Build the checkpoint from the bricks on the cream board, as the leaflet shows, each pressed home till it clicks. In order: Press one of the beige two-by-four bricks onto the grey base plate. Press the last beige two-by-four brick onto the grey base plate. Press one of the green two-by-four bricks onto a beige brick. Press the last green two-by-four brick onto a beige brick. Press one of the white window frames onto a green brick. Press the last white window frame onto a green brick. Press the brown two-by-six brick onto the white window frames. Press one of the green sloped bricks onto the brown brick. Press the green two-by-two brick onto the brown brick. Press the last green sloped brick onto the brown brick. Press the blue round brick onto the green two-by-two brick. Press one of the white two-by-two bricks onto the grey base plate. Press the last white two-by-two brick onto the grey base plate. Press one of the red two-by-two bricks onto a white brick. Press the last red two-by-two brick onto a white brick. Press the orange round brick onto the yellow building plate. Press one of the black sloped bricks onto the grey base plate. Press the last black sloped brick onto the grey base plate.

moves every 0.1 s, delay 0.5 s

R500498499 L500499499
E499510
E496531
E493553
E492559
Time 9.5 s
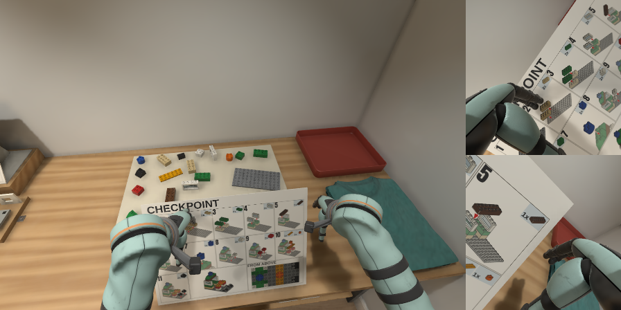C545 R559642331500600500514500599081t513490603i518589604m503590605e586624245 L473628311500600500486500401081t513510603i518411604m503411605e447631237 E508543

E494544
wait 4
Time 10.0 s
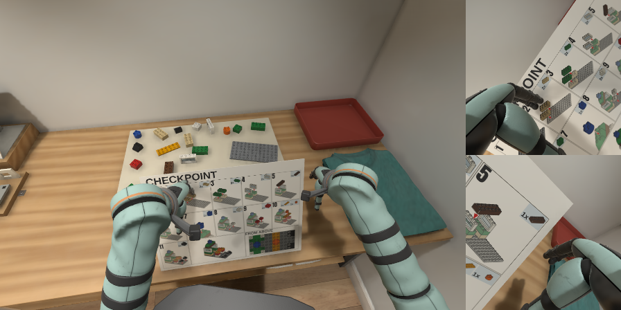C555 R556638334500600500511500599081t513490603i518589604m503590605e586620249 L471624312500600500489500401081t513510603i518411604m503411605e447628237 E507553

hold
hold
hold
hold
Ri501500500m501500500
Ri502500500
Rm502500500
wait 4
R499485500
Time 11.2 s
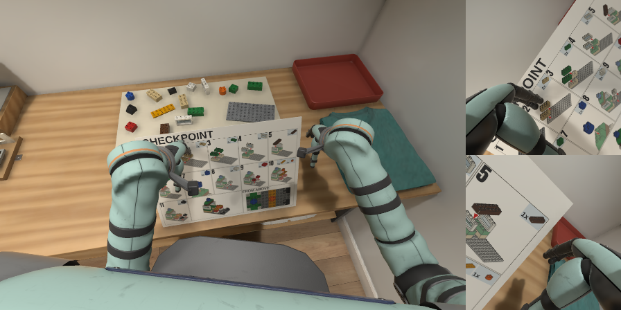C560 R555637336500600500510500599081t513490603i520589604m505590605e586619252 L470623312500600500490500401081t513510603i518411604m503411605e447626238 E506558

R499469500
R498454501500499500500
R495443504500497500500
R489440512500491500500e481486543
R482444521500485499500e484478550
R475453529500479499500
R471461534500475500500
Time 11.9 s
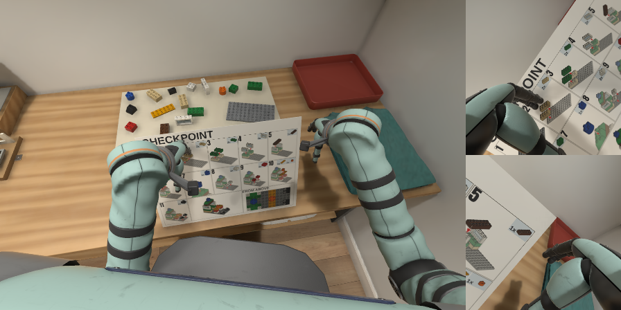C560 R555625336500600500510500600081t513490603i520589604m506590605e582618257 L470623312500600500490500401081t513510603i518411604m503411605e447626238 E506558

R470463536500474500500e502460544
R472461533501476500500e504456541 L499498499
R481457523501482501500e499459533
R489455512501490501500e496465525
R494462504501496501500
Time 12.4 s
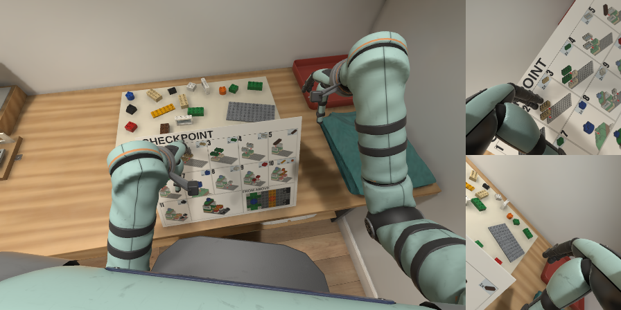C560 R544598349500600499478501598081t513490603i520589604m506590605e575606282 L470623312500600500490500401081t513510603i518411604m503411605e447626238 E506558

R498473500
R500486499
R500495499
hold
hold
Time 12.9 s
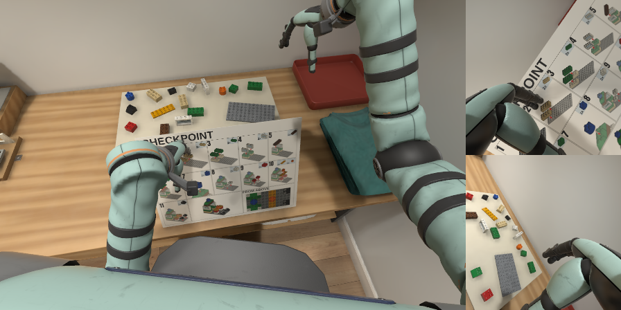C560 R535577360500600500452500588081t513490603i520589604m506590605e574585298 L470623312500600500490500401081t513510603i518411604m503411605e447626237 E506558

R500499499
hold
B500500502
B500500508
B500500516
L500499499 B500500524
B500500532
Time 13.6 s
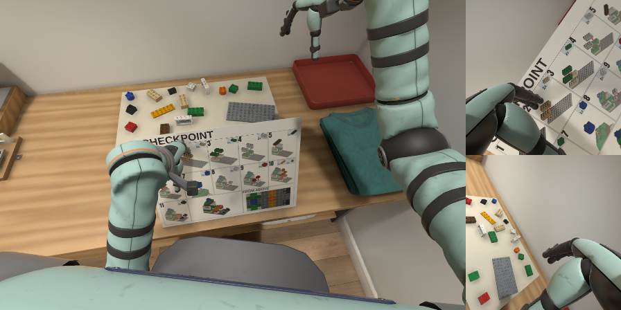C560 R535573360500600500452500588081t513490603i520589604m506590605e575583300 L470623312500600500490500401081t513510603i518411604m503411605e447626237 E506558

B500500540
B500500547
B500500554
B500500561
B500500566
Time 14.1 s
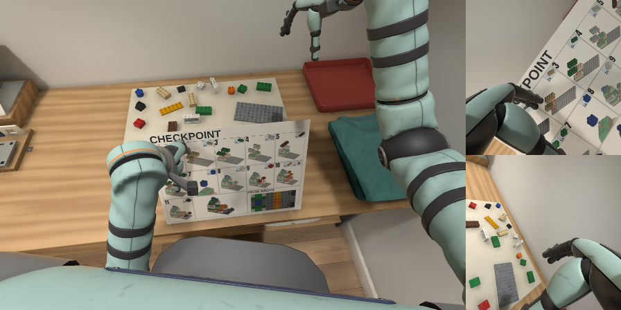C560 R535573360500600500452500588081t513490603i520589604m506590605e575583300 L470623312500600500490500401081t513510603i518411604m503411605e447626237 E506558

B500500570
B500500574
B500500577
B500500579
B500500581
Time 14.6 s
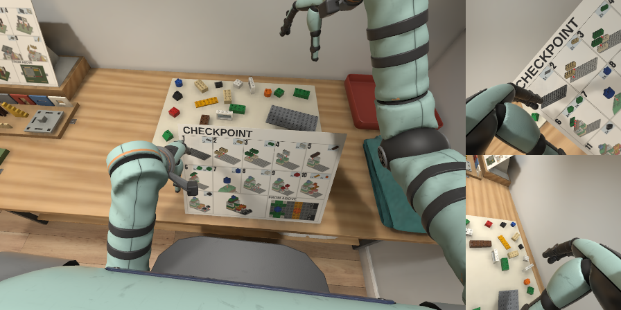C560 R535573360500600500452500588081t513490603i520589604m506590605e575583300 L470623312500600500490500401081t513510603i518411604m503411605e447626237 E506558

B500500581
B500500581
B500500579
B500500577
B500500574
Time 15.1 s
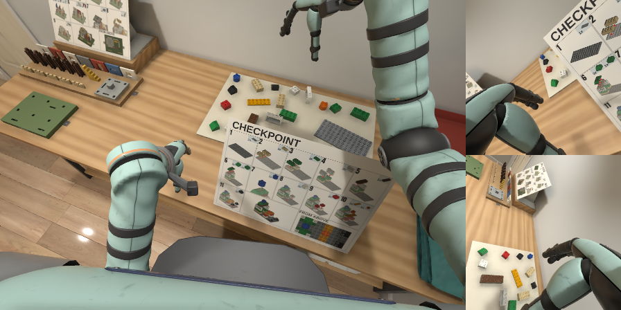C560 R535573360500600500452500588081t513490603i520589604m506590605e575583300 L470623312500600500490500401081t513510603i518411604m503411605e447626237 E506558

B500500570
B500500565
B500500559
B500500553
B500500547
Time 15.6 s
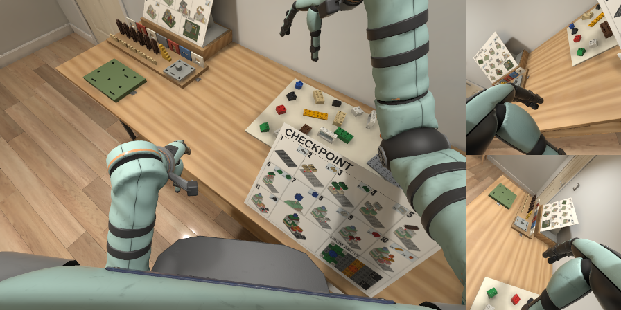C560 R535573360500600500452500588081t513490603i520589604m506590605e575582300 L470623312500600500490500401081t513510603i518411604m503411605e447626237 E506558

B500500539
B500500531
B500500524
B500500516
hold
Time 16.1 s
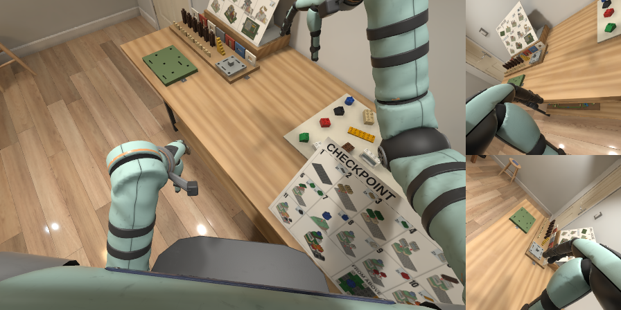C560 R535573360500600500452500588081t513490603i520589604m506590605e575583300 L470623312500600500490500401081t513510603i518411604m503411605e447626237 E506558

B500500502
B501500502
B501499504
B502499506
B502499508
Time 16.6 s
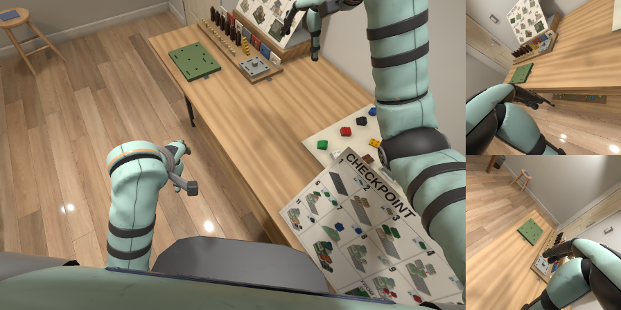C560 R535573360500600500452500588081t513490603i520589604m506590605e575583300 L470623312500600500490500401081t513510603i518411604m503411605e447626237 E506558

B503499510
B503499512
B504499513
B504498514
B504498515
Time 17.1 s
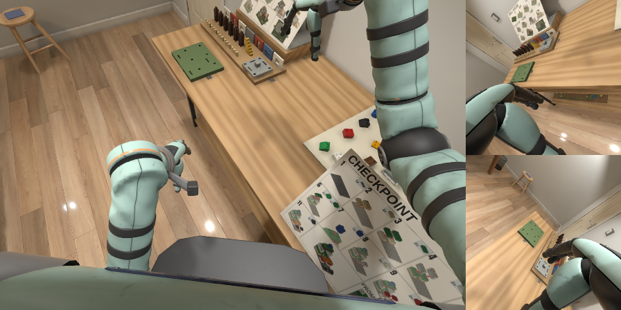C560 R535573360500600500452500588081t513490603i520589604m506590605e575583300 L470623312500600500490500401081t513510603i518411604m503411605e447626237 E506558

B504499516
B505499517
B505498517
B505498517
B504498517
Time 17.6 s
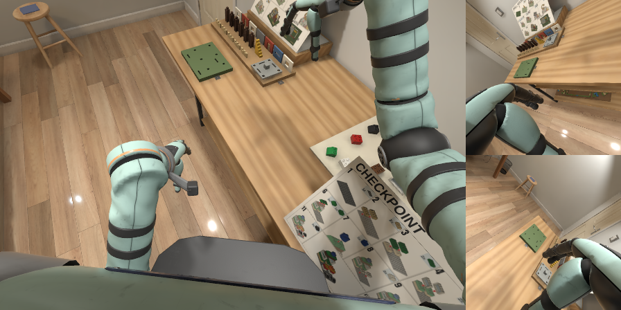C560 R535573360500600500452500588081t513490603i520589604m506590605e575583300 L470623312500600500490500401081t513510603i518411604m503411605e447626237 E506558

B504498516
B504498515
B504499515
B504499514
B504499512
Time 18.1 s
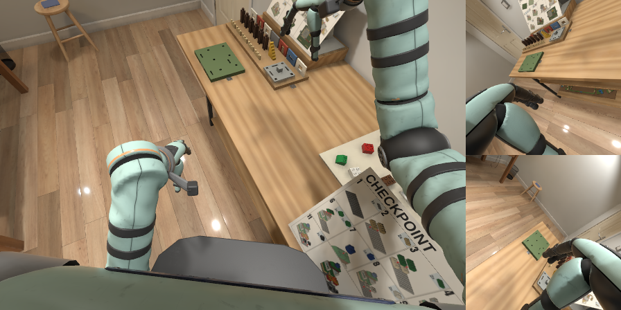C560 R535573360500600500452500588081t513490603i520589604m506590605e575583299 L470623312500600500490500401081t513510603i518411604m503411605e447626237 E506558

B503499510
B502499508
B502499506
B501499504
B500500503
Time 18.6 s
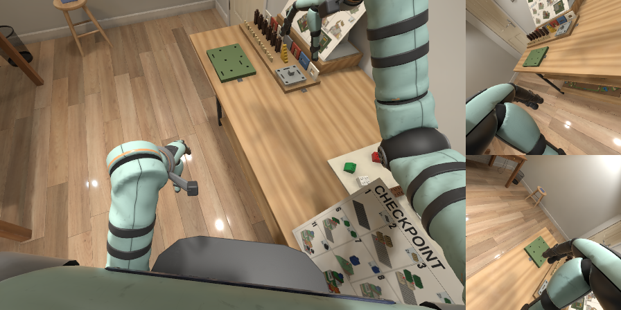C560 R535573360500600500452500588081t513490603i520589604m506590605e575583300 L470623312500600500490500401081t513510603i518411604m503411605e447626237 E506558

hold
hold
hold
hold
hold
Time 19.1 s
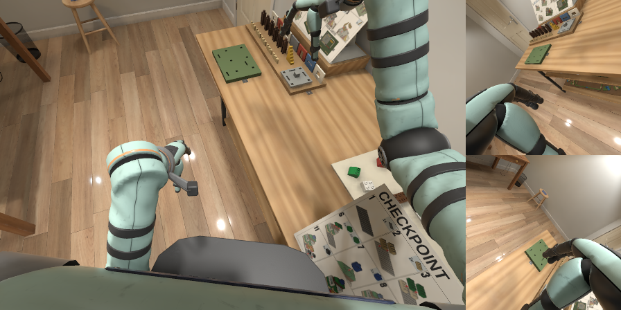C560 R535573360500600500452500588081t513490603i520589604m506590605e575583299 L470623312500600500490500401081t513510603i518411604m503411605e447626237 E506558

hold
hold
hold
hold
hold
hold
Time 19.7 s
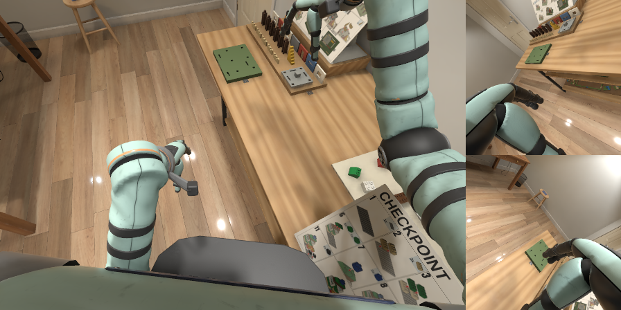C560 R535573360500600500452500588081t513490603i520589604m506590605e575583300 L470623312500600500490500401081t513510603i518411604m503411605e447626237 E506558

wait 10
R500502499e513497501 L500503499e489505505
R500510499e528496501 L500510499e485512508
R500518499e533499501 L499518499e504518499
R500523499e531502501 L500525500499500500500e512521493
R501524499e526503500 L501527499e504521496
R501520499e520504501 L500525499499500500500e499521499
R500518499e517505502 L499524499498500500500e500521501
R498518499e515504502 L499523499e501521501
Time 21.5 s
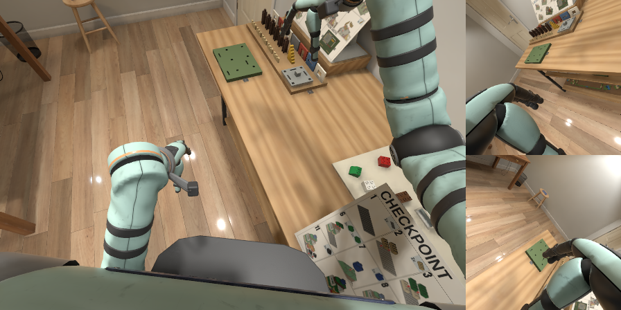C560 R535574360500600500452500588081t513490603i520589604m506590605e584579299 L470623312500600500490500401081t513510603i518411604m503411605e444627238 E506558

R499518499e514504502 L499522499499500500500e502521501
R500517498e514501502 L500522499499500500500e502521501
R500512498e514497503 L500519500499500500500e505521503
R500505498e512491502 L500510499499500500500e508516504
Re507490500 L500502499
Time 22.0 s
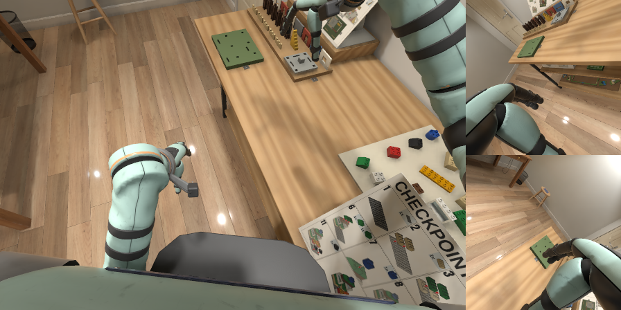C561 R534575357500600500452500588081t513490603i520589604m506590605e595569297 L470626309500600497490497401081t513510603i518411604m503411605e444627233 E506558

hold
hold
hold
hold
R500499500 B501500504
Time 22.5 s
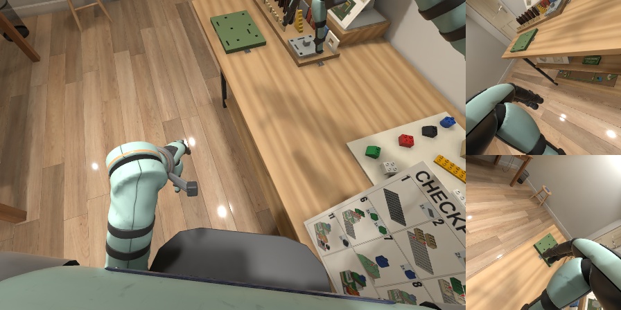C563 R534571353500600500452500588081t513490603i520589604m506590605e601556294 L469625305500600495490495401081t513510603i518411604m503411605e446625230 E506558

B503501517
B506503534
B509504548
B511505558
B512505563
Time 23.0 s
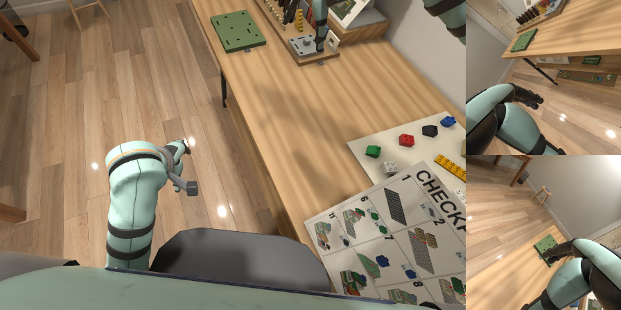C563 R534572353500600500452500588081t513490603i520589604m506590605e601556295 L469625305500600495490495401081t513510603i518411604m503411605e446625231 E506558

B512505563
B510505555
B508504543
B505502527
B502498510
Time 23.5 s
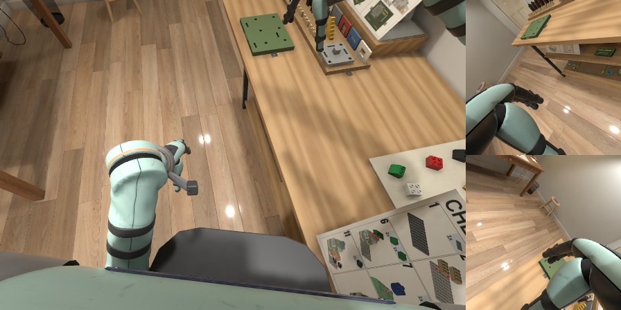C563 R534572354500600500452500588081t513490603i520589604m506590605e599556297 L469625306500600495490495401081t513510603i518411604m503411605e445625230 E506558

B502489501
B504478499
B504474499
B503481499
hold
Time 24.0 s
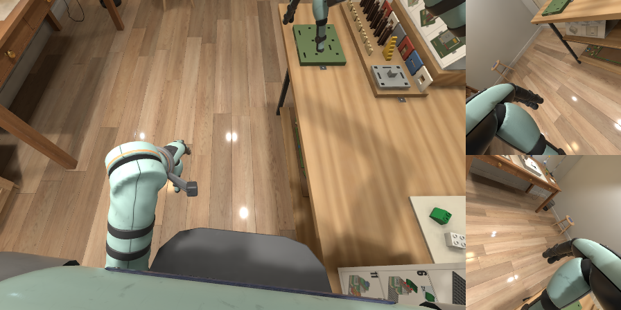C563 R534572353500600500452500588081t513490603i520589604m506590605e603556293 L470625305500600495490495401081t513510603i518411604m503411605e447625229 E506558

hold
hold
hold
hold
hold
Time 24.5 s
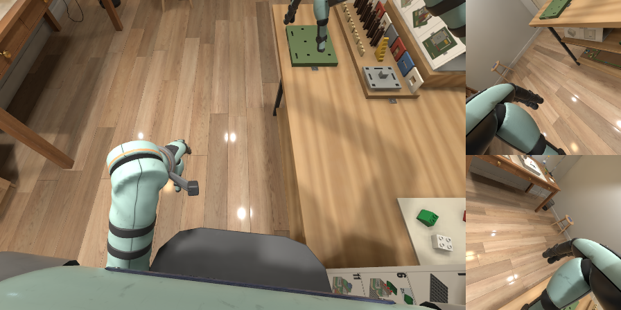C563 R533572353499600500452499588081t513490603i520589604m506590605e598556294 L468625305499600495490495401081t513510603i518411604m503411605e442625230 E506558

hold
hold
hold
hold
E494498
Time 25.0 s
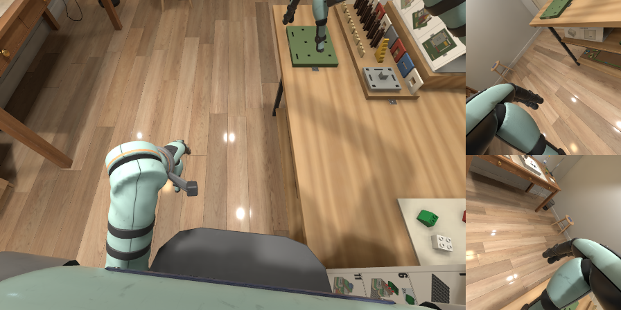C563 R534571353500600500452500588081t513490603i520589604m506590605e602556294 L470625305500600495490495401081t513510603i518411604m503411605e447625231 E506558

E476494
E449489
E418482
E390476
E367470
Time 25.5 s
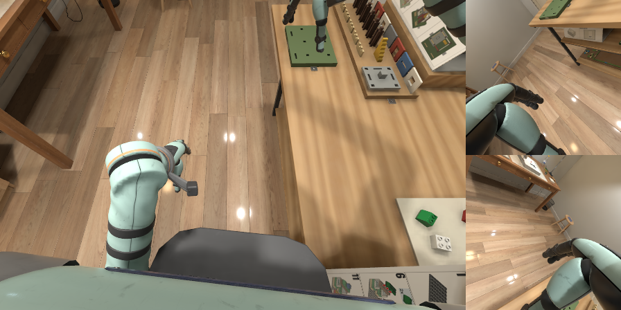C563 R534572353500600500452500588081t513490603i520589604m506590605e602556294 L470625305500600495490495401081t513510603i518411604m503411605e446625230 E506558

E351467
E342465
E343465
E351467
E368471
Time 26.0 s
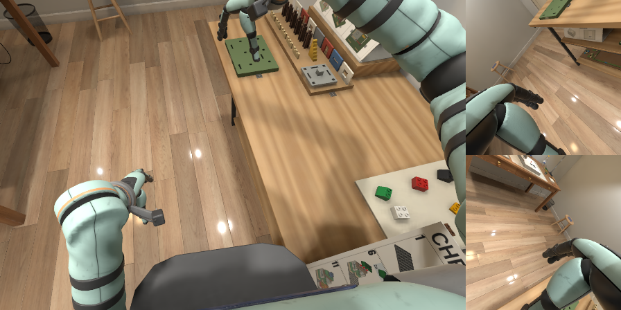C558 R486573356500600500423500563081t513490603i520589604m506590605e571558326 L444627287502600495528495404081t513510603i518411604m503411605e450626209 E484553

E392476
E422483
E455490
hold
hold
